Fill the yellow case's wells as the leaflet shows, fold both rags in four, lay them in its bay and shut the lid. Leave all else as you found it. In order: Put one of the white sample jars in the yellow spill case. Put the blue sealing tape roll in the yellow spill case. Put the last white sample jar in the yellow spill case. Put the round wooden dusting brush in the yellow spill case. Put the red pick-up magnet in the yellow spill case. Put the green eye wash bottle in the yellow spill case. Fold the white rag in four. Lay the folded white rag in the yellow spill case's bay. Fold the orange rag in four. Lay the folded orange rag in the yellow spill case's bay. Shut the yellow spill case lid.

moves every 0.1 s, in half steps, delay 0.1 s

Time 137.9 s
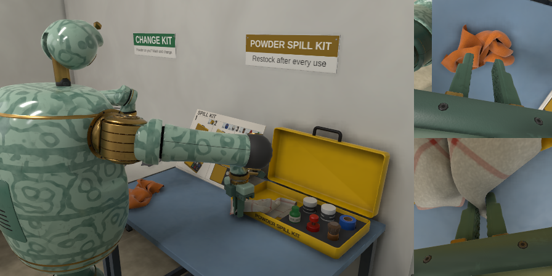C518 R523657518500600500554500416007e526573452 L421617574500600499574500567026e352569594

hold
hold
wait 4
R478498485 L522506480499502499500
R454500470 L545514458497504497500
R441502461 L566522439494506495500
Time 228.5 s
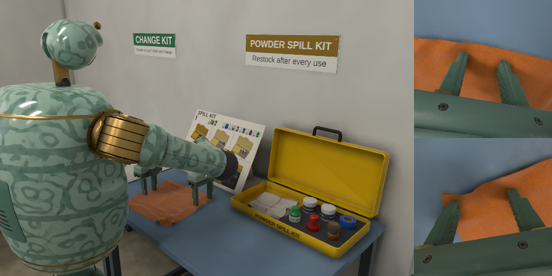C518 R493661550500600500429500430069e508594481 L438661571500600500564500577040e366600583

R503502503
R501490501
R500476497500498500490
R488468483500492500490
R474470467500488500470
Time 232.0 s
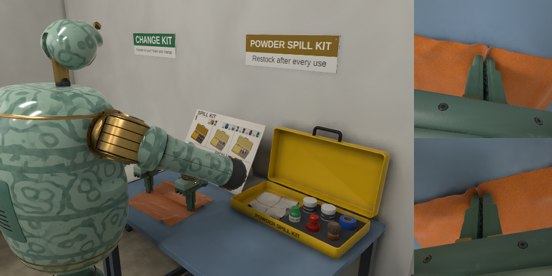C518 R481661535500600500435500424003e513596470 L438661571500600500564500577003e366600583

hold
R512482508 L512482508
R524458515 L526458516
R536440523 L539438520501500501500
R542430526 L544428520
R543424527 L547424523500502500500
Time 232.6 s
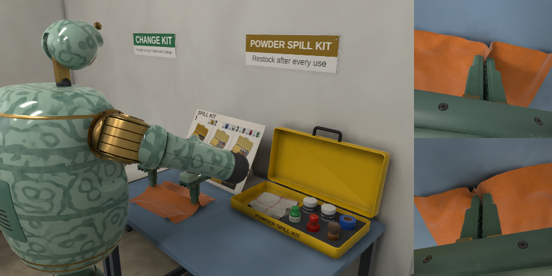C518 R487651538500600500435500424002e516588472 L444651575500600500564500577002e373593586

R542426529 L547426526
R542426531 L546426530
R539428534 L541428533
R534432534499500499500 L535432533501500501500
R525444529 L526444528
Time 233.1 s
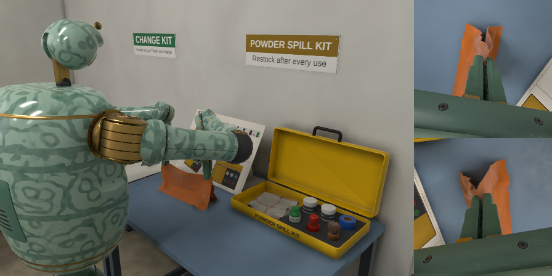C518 R499630547500600500435499424002e517574478 L456631583500600500565500576002e385580587

R497490497 L497490497
R471532464 L471532464
R459544450 L458544449
R456538447 L456538447
R456536447 L456536450e466532501
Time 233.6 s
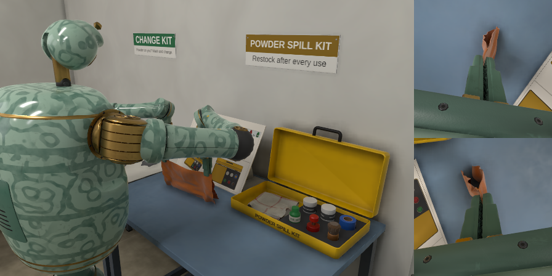C518 R495632542501600500435500424002e519579473 L452633577499600501564500576002e380583588

R458538449 L458538449
R462542453 L460542452
R463546454 L462548456
R463550457 L463550457
R465548459 L463548457
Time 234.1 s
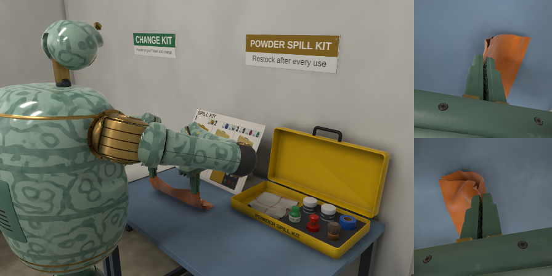C518 R484644529500600499435500424002e519588465 L441645565499600501564500576002e372592587

R468542461 L466542463
R471534467 L471534467
R474532470 L475530468
R475530468501500501524 L475530468499500499523
R476526470 L475528471
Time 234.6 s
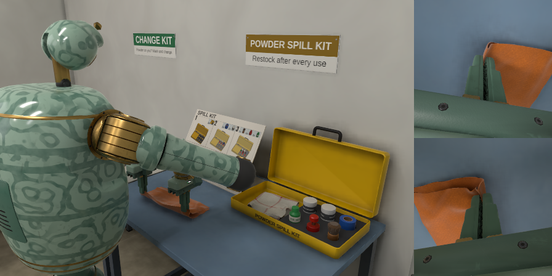C518 R475655519500600499435500424003e517595460 L433656555499600501564500576005e366598585

R478522474500500500500 L477522475
R487514485 L487512485
hold
hold
R500494500 L500496500
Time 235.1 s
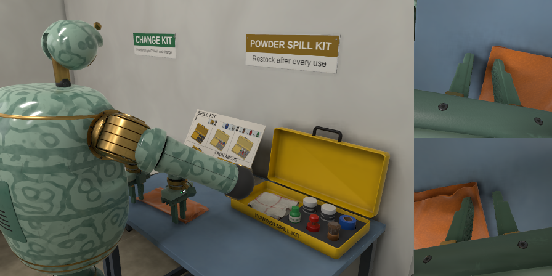C518 R472659515500600500435500424026e517597458 L429660551500600500564500577025e364601583

R499476501 L500476500
R497454503500498500518 L499456501
R496444516500496500500 L489444512e495468517
R495446531500490500500 L478440526500502503514e478462520
R492464534500466500500 L460452548499506501500
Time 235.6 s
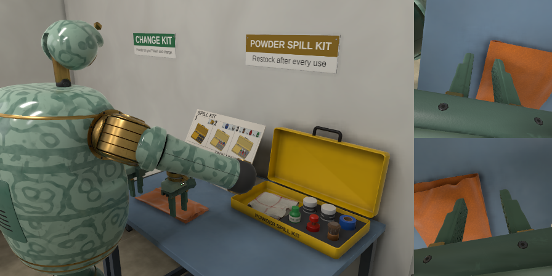C518 R471649517500600500437500422044e518591463 L427649553500600500565500576025e363593587

R494486530500440500500 L444466565500508500500
R493494537500430500500 L434474575500510500500
R492494550500428500500 L432474581500510503500
R490494557500428500500 L429474581500508503500
R490494557500428500500 L434476575500508500500
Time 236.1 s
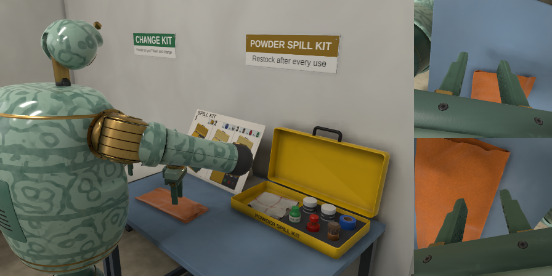C518 R469646529500600500491500400044e515584476 L411640572499600500571501571039e338583589

R490492557500428500500 L449480559500506500500
R490492557500428500500 L464486541501504501500
R490494557501428501500 L484494520
R492494555501432501500 L495498506
R493494545501444501500
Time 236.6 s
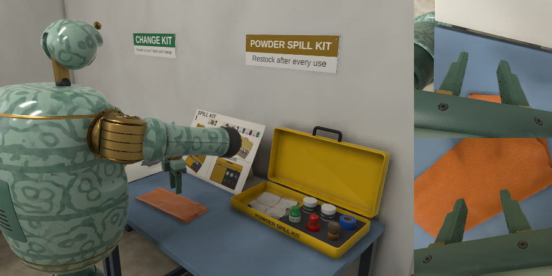C518 R467644545500600499557499418044e508577489 L401637584499600500574500568039e329579588

R494496533503458500500
R496498516501478499500
hold
hold
hold
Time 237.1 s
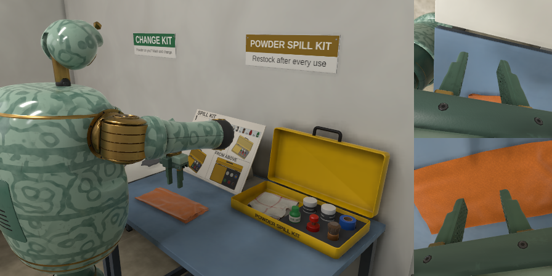C518 R466644551500600499576499435044e506575493 L401637584499600500574500568039e329579588

hold
R500502500500500500504
R499524499
R498550496501502501500
R498560496
R498560496501502501500
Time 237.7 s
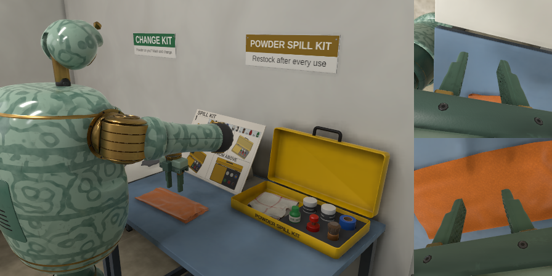C518 R466651551500600500576500435048e505580492 L401637584499600500574500568039e329579588

R498548496
R500536497
R500530500
R500528500
R500524497500500500497
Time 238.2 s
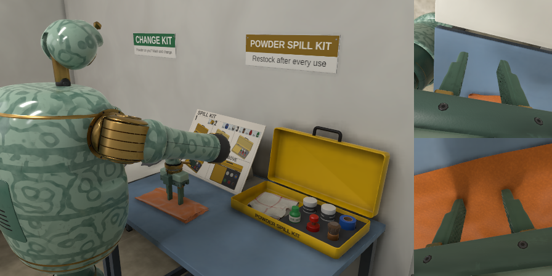C518 R465661550500600500575500434049e502585492 L401636584499600500574500568039e329579588

R500516497500500500490 L503502503
R501512499500500500490
R501508499500500500490
R501506499500500500490
R500506497499500501490
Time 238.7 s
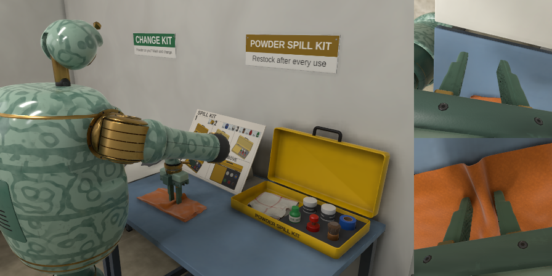C518 R465661551500600500575500434028e503585492 L401637584499600500574500568039e329579588

R500506497499500501490
R501506499500500500490
R500506497500500500491
R500506497500500500494
R499506499500500500494
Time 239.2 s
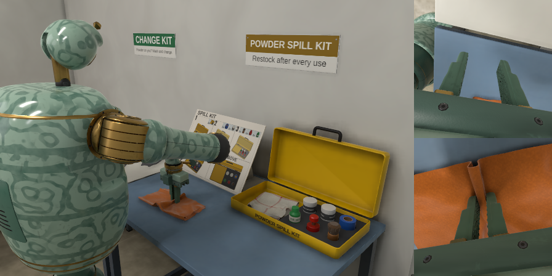C518 R465661551500600500575500434009e503585492 L401637584499600500574500568039e329579588

R500506500
hold
hold
R500478500
R501454499
R501448499
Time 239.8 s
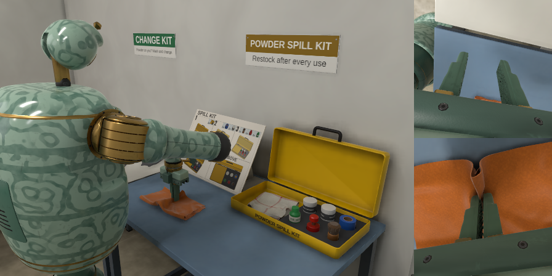C518 R466656551500600500575500434004e504582492 L401637584499600500574501568039e329579588

R499454499
R499470499
hold
hold
hold
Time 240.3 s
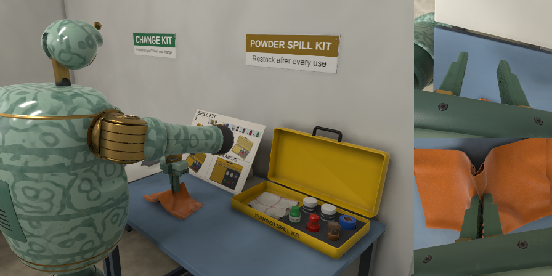C518 R466649551500600500575500434004e505579492 L401637584499600500574500568039e329579588

R500472500
R500440500
R500414500
R503400497499502501500
R515400487500506500500
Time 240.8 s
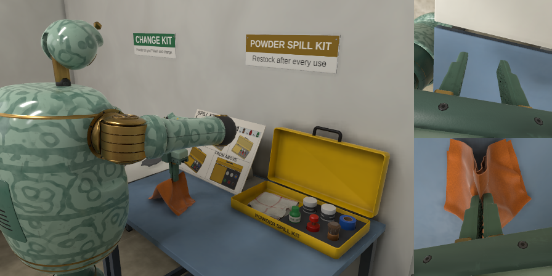C518 R466632550500600500575501434004e508568492 L401637584499600500574500568039e329579588

R529416475501514499500
R539446468506544500500
R543476463511574500500
R554490455514586500500
R565496446514586500500
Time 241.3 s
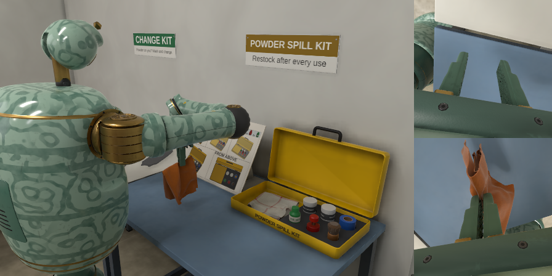C518 R477619541502600508535507407004e518563478 L401637584499600500574500568039e329579588

R569498441513588501500
R569498441513588501500
R569498441513586498500
R568496443513586498500
R558496450513588498500
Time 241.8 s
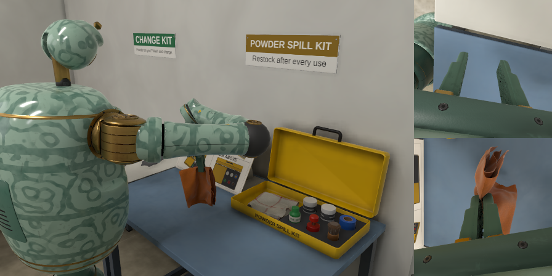C518 R496618525513598516454521414003e526568454 L401637584499600500574500568039e329579588

R553498459511582500500
R568500460507554498500
R588502456503526500500
R601504463
R605508479500502497500
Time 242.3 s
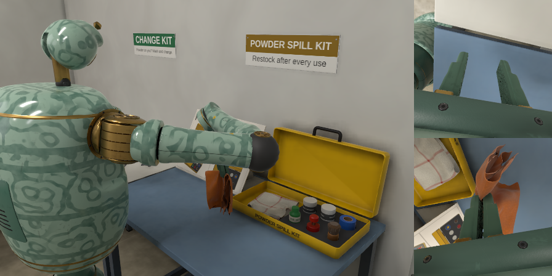C518 R518618514520597515422525443003e528569436 L401637584499600500574500568039e329579588

R599514506503500494500
R586520531505498491500
R576532545508500488500
R566542549510500487500
R559548545510498487500
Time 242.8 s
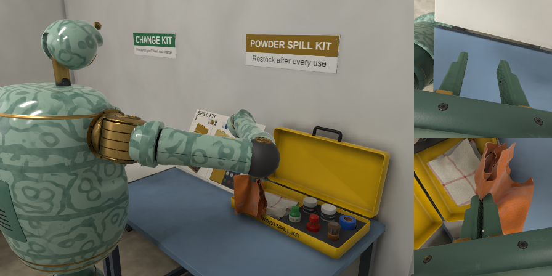C518 R541626521527594520424533445003e527573438 L401637584499600500574500568039e329579588

R555552544508498488500
R551554542508500488500
R546554541507500490500
R546552538507498490500
R545550537507498490500
